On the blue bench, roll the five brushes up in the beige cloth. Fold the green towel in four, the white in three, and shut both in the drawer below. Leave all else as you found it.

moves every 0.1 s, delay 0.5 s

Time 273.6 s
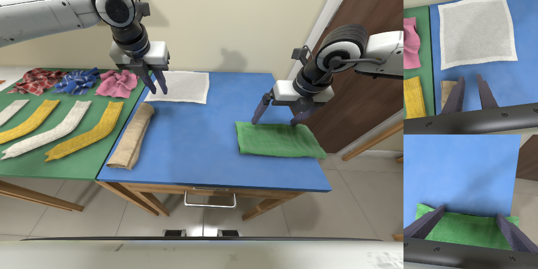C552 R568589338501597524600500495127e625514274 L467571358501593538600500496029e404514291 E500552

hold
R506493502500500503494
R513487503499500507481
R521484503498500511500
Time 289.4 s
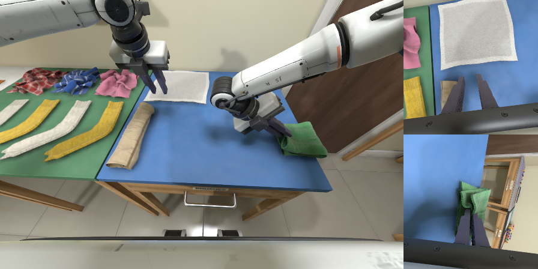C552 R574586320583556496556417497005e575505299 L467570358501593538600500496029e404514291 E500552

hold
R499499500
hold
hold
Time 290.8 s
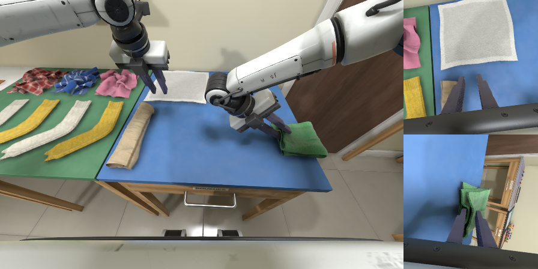C552 R569584321583556496556417497022e571505300 L467570358501593538600500496029e404514291 E500552

R490492501501500508500
R492490501501500509500
R493489501500500509503
R494490501500500508500
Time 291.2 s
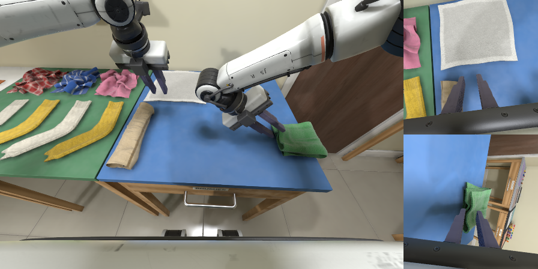C552 R563582321581558496558419497026e567503299 L467570358501593538600500496029e404514291 E500552

R496491501500500507500
R497493500500500505500
R499495500500500504500
hold
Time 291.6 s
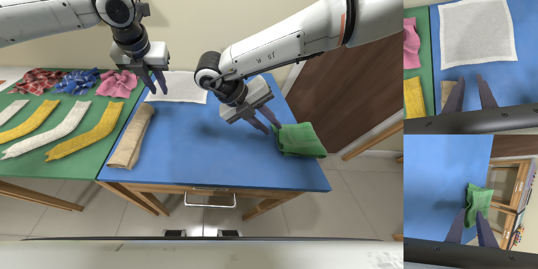C552 R559578321573568497568427497026e572499297 L467571358501593538600500496029e404514291 E500552

R500499500
hold
hold
R494498505502499503500 L497501502
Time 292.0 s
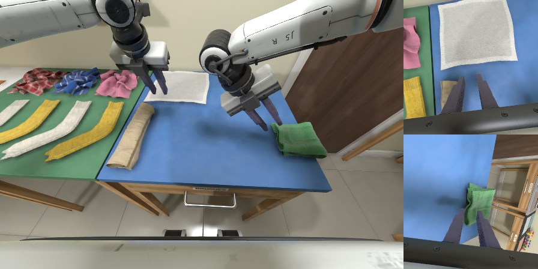C552 R558575322567574497574433496029e576496295 L467571358502593538600500496029e404514291 E500552

R487496510504498506503 L494502504502500500503
R480495515506497510500 L490503506504500500500
R475496519507496512504 L488504507504500500500
R473496521508496513500 L488505508504500500500
R473497522508496514505 L488506508505500500500
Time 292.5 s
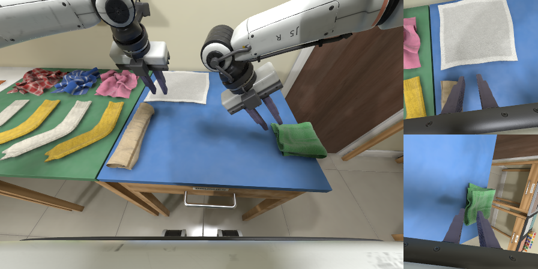C552 R557574322565576498576435496029e576496295 L467571358501593538600500496029e403514291 E500552

R473499522508496514500 L489506508505500499500
R472500522508496513500 L489507508505500499500
R471500523509496512500 L489508509505500500500
R470501524509496512500 L490507509505500500503
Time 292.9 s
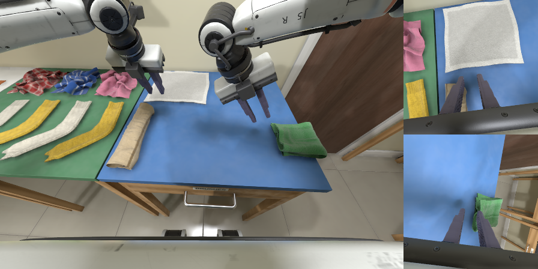C552 R547572330552585509586448495033e577494294 L462572361501590543600500496032e400516289 E500552

R469504526510496511500 L491507509505500500500
R469506527511496510500e493503503 L492508509506500500500
R469507527512496509500 L492509509506500500500
R469508527512496509500 L493509509505500500500
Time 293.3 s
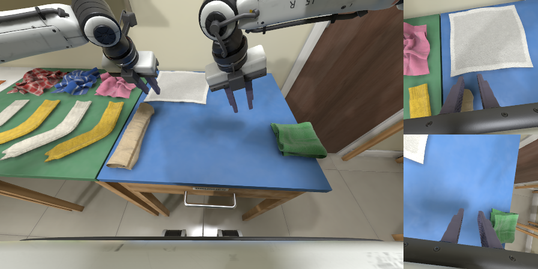C552 R535572340534591522594467495034e579495294 L457576365502587550600500496032e395519286 E500552

R470511527511496509500 L494510509504500500500
R472513527511496509500 L494511509503500499500
R473514527512496509500 L495511509503500499500
R475514527512496509500 L496511509503500500500e500502500
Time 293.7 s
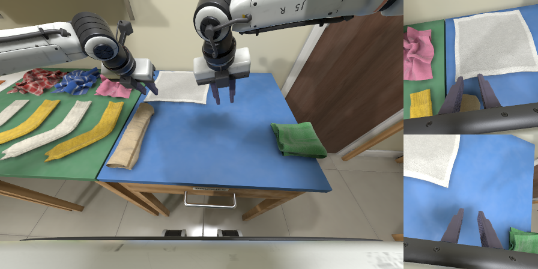C552 R521574351518591538598482496034e576497296 L453579369502582557600500496035e392522285 E500552

R481517524510497505500 L497510508503500500500e501502501
R486519520507499502500 L498509507
R491516515505500501500 L498508505502500500500
R495513510504500500500 L499506503
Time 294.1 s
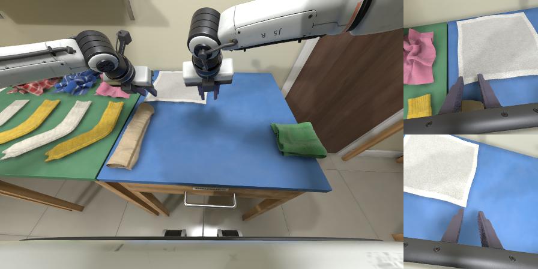C552 R508579363504584554600496500034e573502299 L451584373503579561600500496035e391525284 E500552

R498507504
R499502501
L500500500
hold
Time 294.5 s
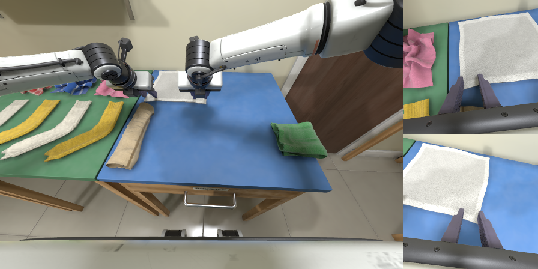C552 R502586372499578563600500502034e568509301 L450588376503577564600500496035e391527284 E500552

R500501500 L500501500
R500505500 L501505501
R499510501 L502510502
R499509502 L501509502
R500505502 L500505502
R500506501
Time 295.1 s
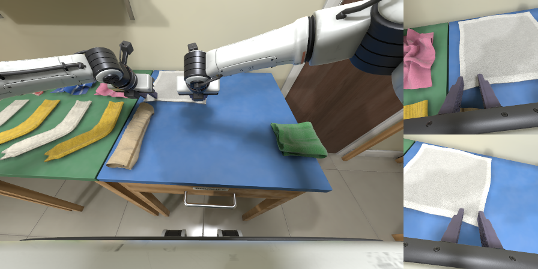C552 R501588373499577564600500502034e566510302 L450588376503577564600500496035e391527284 E500552

R500505501500500500493 L500504501500500500492
R499505500 L501505501
R498505500499500500490 L502505501499500500490
R497506500499500500494 L503505500
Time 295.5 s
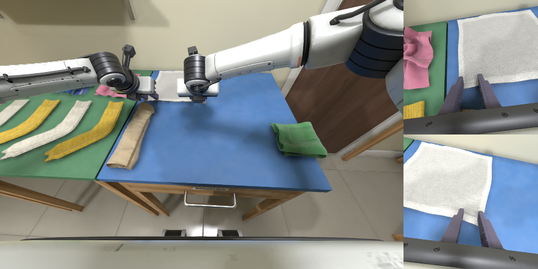C552 R501590374499576565600500502034e566512303 L450591377503576565600500496035e392529285 E500552

R497506500499499500490 L503505500499500500490
R497506500 L502505500499500500490
R497506500498500500496 L502505500499500500490
R497506499 L502505500
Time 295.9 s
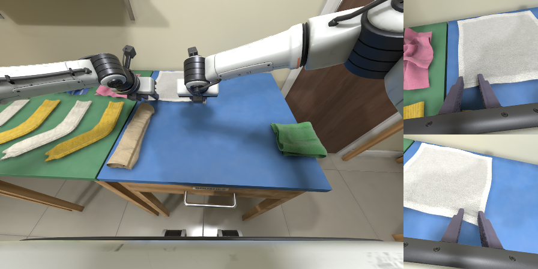C552 R500590374499576565600500502024e565512303 L450591377503576565600500496035e392529286 E500552

R497506499499500499496 L503506500499500500495
R497506500 L503506500
R498506500 L502506500
R497507500 L503506500
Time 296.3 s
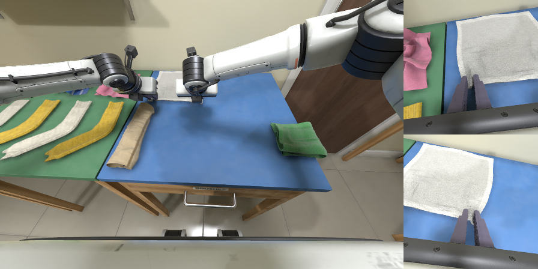C552 R499590375498576565600501502011e564512303 L452591377503576565600500496012e393529286 E500552

R496507500 L503506500
R497506499
hold
R498507499
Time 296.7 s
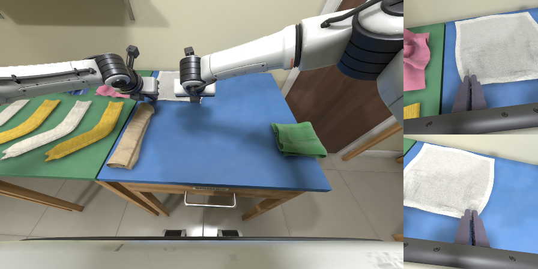C552 R498590375499576565600500502006e563513303 L453591378502576565600500496005e393529287 E500552

hold
hold
R499501499 L501500498498501500500
R500494497497499501500 L502494497
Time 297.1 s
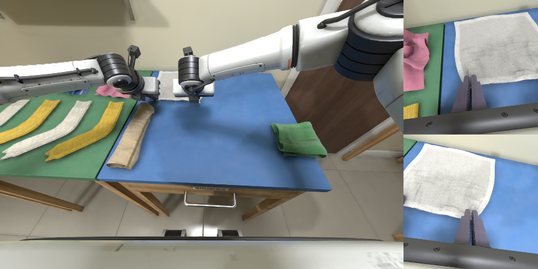C552 R498590375499576565600500502006e562513303 L453591378502576565600500496005e394529287 E500552

R502485496 L503484496498500499500
R504477495498500500500 L505476495498500499500
R508475494498500500500 L508475493
R511477494 L511477493499500500500
R514479494499500500500 L513478493499500501500
R515480493 L514479493499500501500e508486504
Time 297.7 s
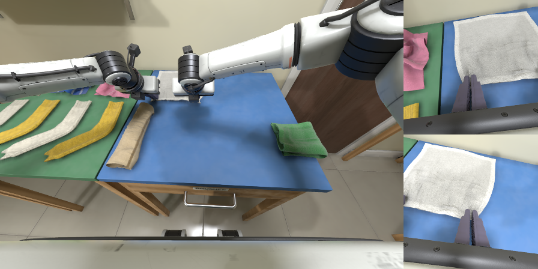C552 R498589374498577564600500502005e564511302 L454589376503577564600500495005e394527286 E500552

R516481493499500500500 L515481492498500500500
R516482491498500500500 L517482490
R517484489497500500500 L517484488497500500500
R517486487495500500500 L517486486495500500500
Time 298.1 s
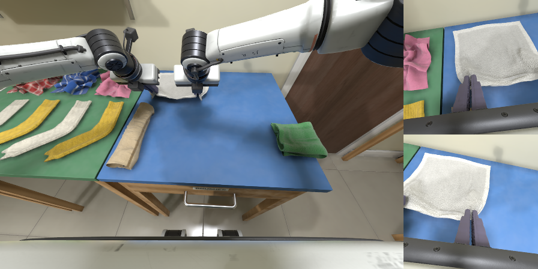C552 R501578371498578562600501503005e570505300 L458578374503578562600499495005e395523287 E500552

R518487485494500500500e517489491 L517487485495500500500
R518489484494500500500 L517489484495500501500
R517490482495500500500 L517490482494500501500
R516492480494500500500 L516491480494501500500
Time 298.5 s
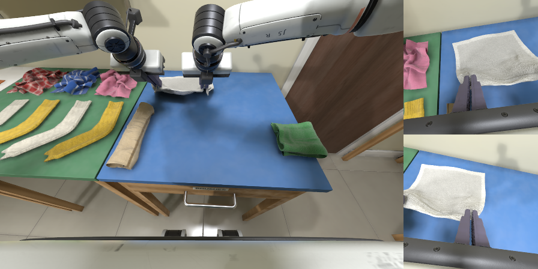C552 R508570368498580560600501503005e578500297 L465570370503580560600500495005e399517289 E500552

R513493479494500500500 L514493478494500500500
R511495476493501500500 L510495476494500500500e506490500
R507499474492500500500 L507498474493500500500
R502501472492500500500 L502501472492500500500
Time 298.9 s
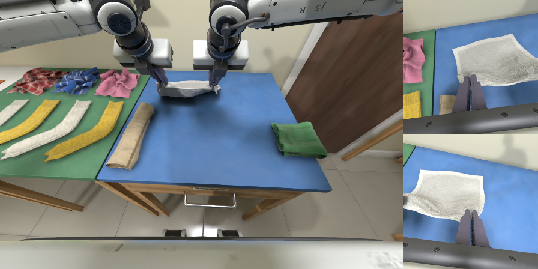C552 R516565361497584554600501503005e587497293 L472564363502584554600500495005e405513292 E500552

R500503472492500500500 L500504472492500500500
R500504472492500500500 L500505472492500501500
R501505472492500500500 L500505472492500501500
R500506472493500500500 L500505471492500500500
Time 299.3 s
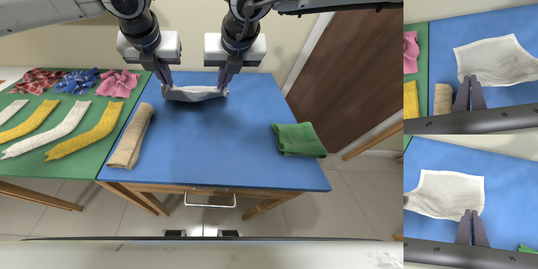C552 R522562351497589546600502502005e592495290 L477561353503589546600500495005e407510292 E500552

R500505472493500500500e503497497 L499505471492500500500
R499504472492500501500e503497497 L499505472492500500500
R499504472492500501500 L499505472492500501500
R499505472492500500500 L499505472492500501500
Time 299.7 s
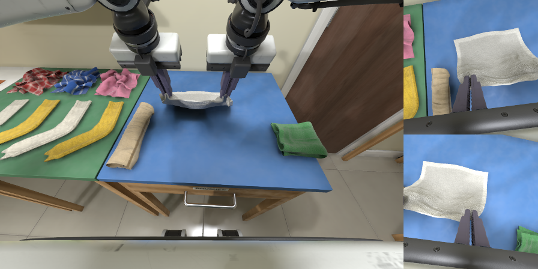C552 R522563339497593535600502503005e595495288 L478563341502593536600500495005e406509291 E500552

R499504475492500500500 L499504474493500500500e499498498
R499504477493500500500 L499504478493500500500e497497497
R499503482495500500500 L499503482495501500500e497500498
R499502488496500500500 L499502487496500500500
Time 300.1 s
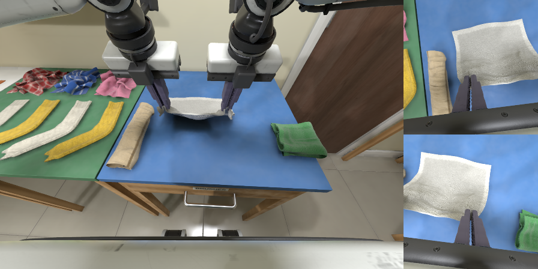C552 R522565326496597525600504502005e596494287 L477565328502597525600499495005e405510291 E500552

R499501494 L499501493
hold
hold
R500500500
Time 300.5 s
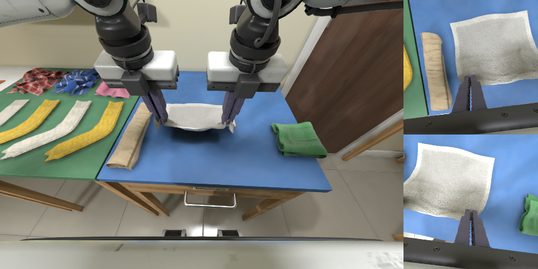C552 R521567316496599515600504502005e597494287 L477567318501599515600500495005e404509290 E500552

R500500499 L500500500
R500500495498500500500 L500500495498500501500
R500499489496500500500 L500500489496500501500
R500499483495500501500 L500499483494500500500
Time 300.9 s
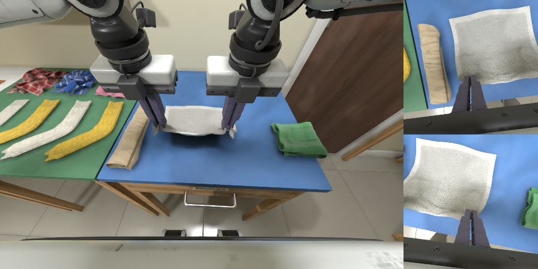C552 R521567313496599512600504502005e597495287 L477567315501599513600499495005e403510290 E500552

R499499479493500501500 L499499479493500500500
R499498478492501500500 L498499477493500501500
R499498477492500500495 L499499477492500501500
R499498477492500500500 L499498477492500501500
R499498477492500500500 L499498477492500501500
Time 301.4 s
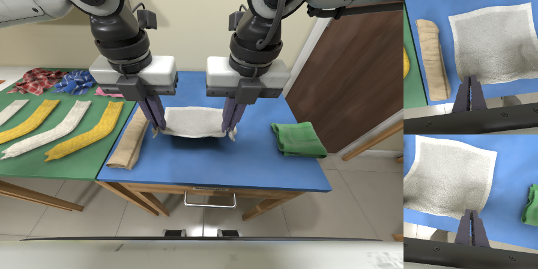C552 R521567309495600508600505502005e597495287 L477567311501600507600500495005e404509290 E500552

R498498477492500500500 L499498477492500500500
R499498477492500501500 L499498477492500500500
R499498477492500501500 L499498478492500500500e499497498
R499498477493500500500 L499498478492500501500e499498499
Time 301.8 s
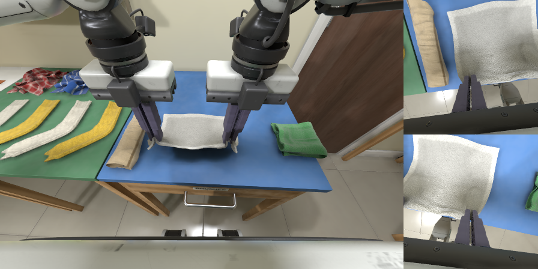C552 R521566299495600496600505501005e598495287 L476566301499600496600501495005e404510290 E500552

R499497477493500500500 L498497477492500501500
R499497479492500500500 L499497478492500500500
R499498482491500501500 L499498482491500500500
R499500486490500501500e500504502 L499500486491500500500
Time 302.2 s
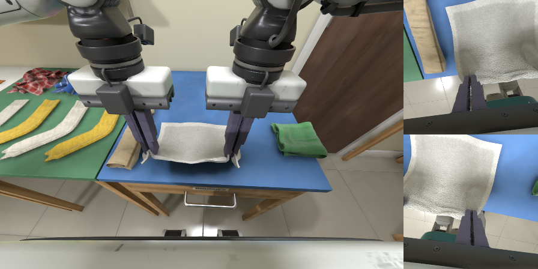C552 R520565289494599485600506500003e598496288 L476566291499599485600500495005e403509289 E500552

R500505492490500500500e499506504 L500505492491500501500
R500511497491500500500e499513508 L500511497491500501500
R500515500492500501500 L500515500491500500500
R500516501494500501500 L500515501494500500500
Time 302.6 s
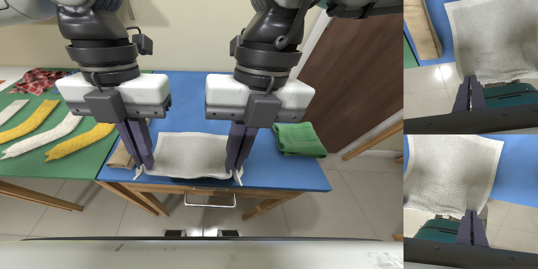C552 R520564280494596473600506499003e598498288 L475564282499596473600500496005e403510290 E500552

R500512501496500500500 L500512501496500500500
R500508501 L500509501497500500500
R500505501499500500500 L500505502
hold
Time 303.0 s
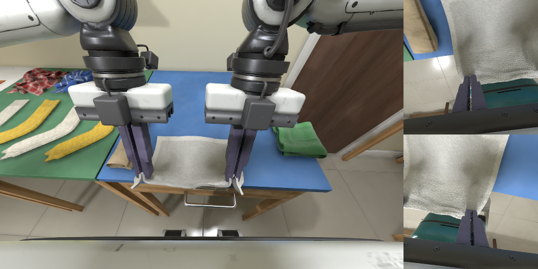C552 R520569278493591460600507499003e598502291 L475569279498592460600500495005e404515291 E500552

hold
hold
hold
R500502501498500500500 L500503500499500500500
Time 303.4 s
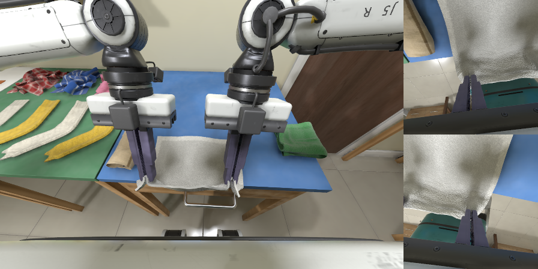C552 R519573278493590456600507498003e597506293 L475573280498590456600500495005e404518293 E500552

R500505501496500500500 L501505501496500500500
R501508502494500500500 L501508502494500500500
R501510503493500500500 L500510503493500501500
R500510503492500501500 L500511504492500501500
R500510503492500501500 L501510504492500500500
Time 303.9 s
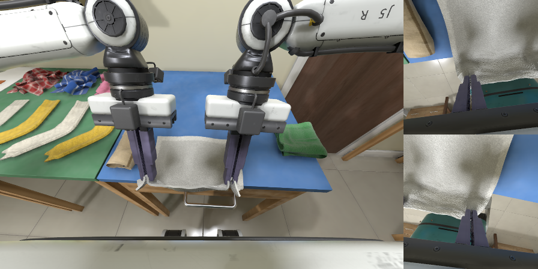C552 R519573278493589455600507498003e597506293 L475573280498590456600500495005e404519293 E500552

R501510504492500500500 L501509505492500500500
R501509506492500500500 L501509505492500500500
R501508507492500501500 L500508506492500501500
R501508506492500501500 L500508507492500501500
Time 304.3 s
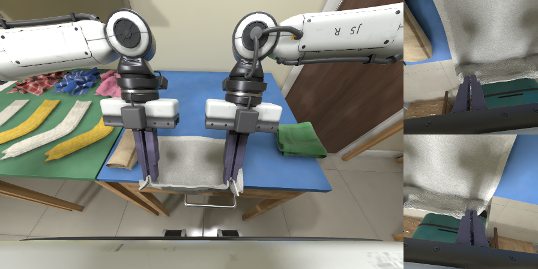C552 R520577279493584446600507498003e596512295 L475577281497584446600501495005e406523295 E500552

R501507507493500500500 L501508508492500500500
R500507508493500500500 L501507509492500500500
R500507507492500500500 L500506508492500500500
R501507507491500500500 L500506508492500501500
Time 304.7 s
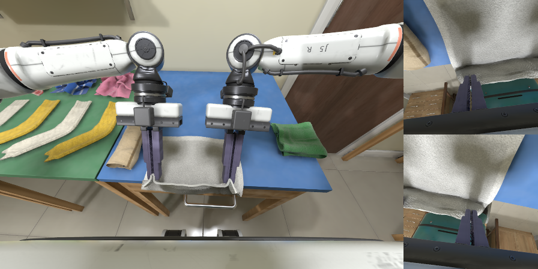C552 R520581282492577436600507497003e595518298 L476581284497577436600501496005e409528297 E500552

R500506508491500501500 L501507508492500501500
R500506508492500501500 L501507508492500500500
R500506507492500500500 L500506507492500500500
R500505506493500500500 L500505506493500500500e512505504
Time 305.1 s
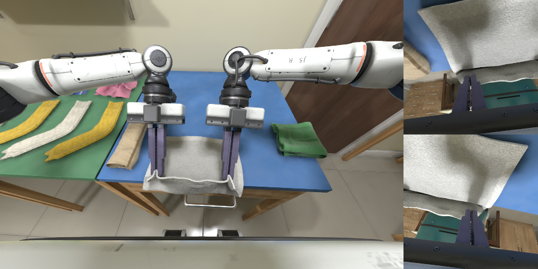C552 R520584285492568428600507496003e591524300 L476584287497568427600500495005e413533299 E500552

R501504505494500500500 L500504505495500500500e511501504
R501502504496500500500 L500502505497500501500e509499503
R500501502 Le505498502
L500500501500500500500
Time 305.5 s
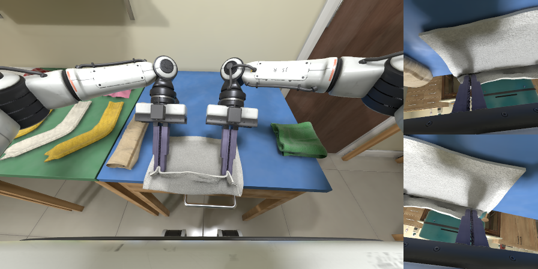C552 R520587288492558419600507495003e587530302 L476587291496558419600500495005e419538301 E500552

hold
L500500500
R500500500500500500510 L500501500500500500505
R501500501500500500506 L499500501
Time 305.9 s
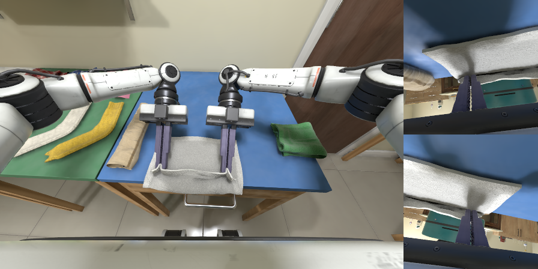C552 R521588290492553416600507495003e584533303 L476588293496553416600501495005e423538302 E500552

R503500501500500500514 L497500501500500500513
R504500501 L496500502
R504500501500500500513 L496500502500500500509
R504500502501500500500 L497500502e498495499
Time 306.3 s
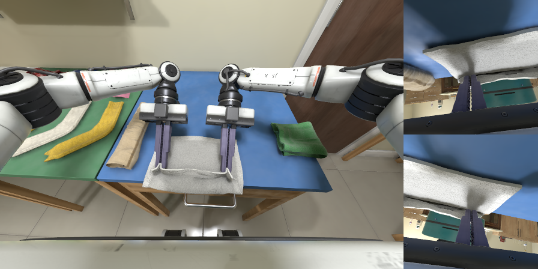C552 R521587290492553416600507495003e584533303 L476588293496554416600500495005e422538302 E500552

R504500502501500500509 L496500502501500500508
R504500501 L496500502
R503500501 L497500502
R502500501 L498500501
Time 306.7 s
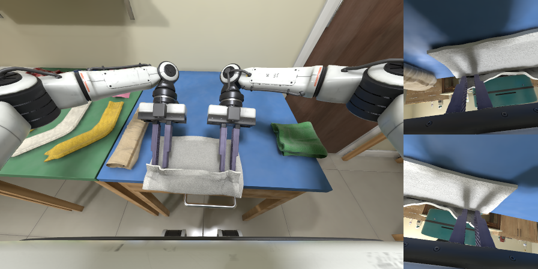C552 R522587290492553416600507495026e585533302 L475588293496554416600500495027e422538302 E500552

hold
hold
hold
R500500504502500499500 L500499505502500500500
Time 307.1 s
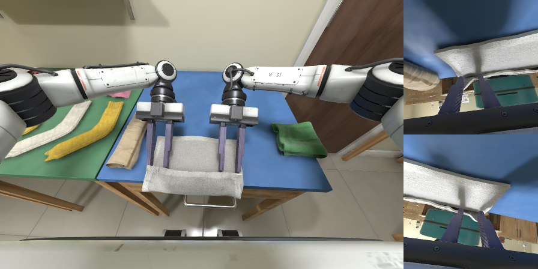C552 R524587291492554416600507495035e586533302 L473588294496554416600500495035e421536302 E500552

R500499510504500499500 L501499510504500500500e503492501
R501498515505500498500 L501498515505500500500e506488502
R501498518505500497500 L501498518506500500500e508490503
R501499519506500496500 L501499521506500500500e509491502
R501500520507500496500 L501500521506500499500
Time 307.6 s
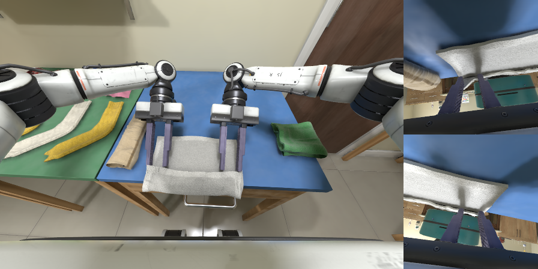C552 R524587292492555417600507495035e586532302 L473588295496555417600500495035e421536302 E500552

R502501521507500497500 L501501521507500499500
R501501520507500498500 L501501520508500500500
R501501520507500499500 L501502520507500500500e510489502
R501502520507500500500 L502502520507501500500e511487501
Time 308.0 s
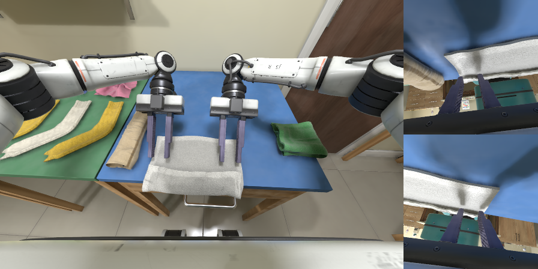C552 R524587299494562421600503495035e583529303 L473587303496562422600501496035e424532303 E500552

R501502519507500500500 L501501519507501500500e509490501
R501502517506500500500 L501501517506500500500
R501502513505500500500 L500502514505500500500
R501501509503500500500 L501502510503500500500
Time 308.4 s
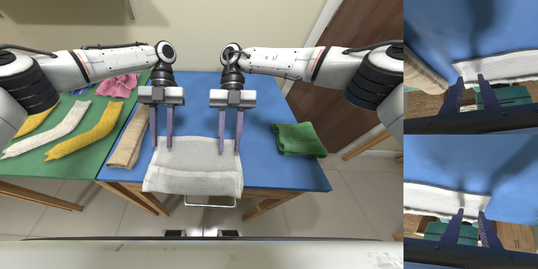C552 R525587308496570428600500495035e579527304 L474587312497570428600500496035e428528304 E500552

R500500505502500500500 L501501505502500499500
hold
hold
hold
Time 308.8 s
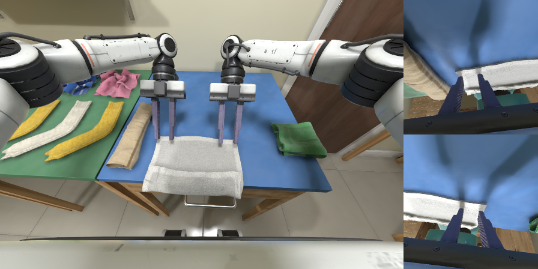C552 R525588315496576435600501495035e577526304 L474588319496576435600501495035e432526304 E500552

R500498495502500499500 L499498495502500501500
R501496490505500499500 L498496490505500500500
R501494485509500500500e522480493 L497494485508500499500
R501493482511500500500 L497493482510500499500
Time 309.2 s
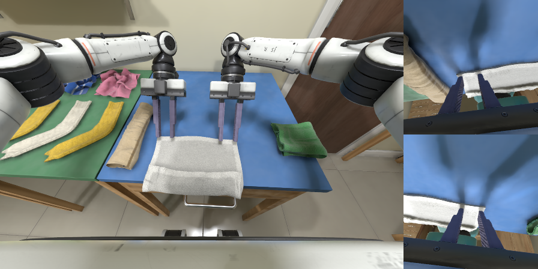C552 R525588317496577436600501495035e577525304 L474588320497577436600500495035e432526304 E500552

R502493480511500500500 L497493481511500500500
R502494479511500500500 L497495480511500500500e471482485
R502496478511500500500 L496497480511500499500e474483485
R502497478511500499500 L496498479511500499500
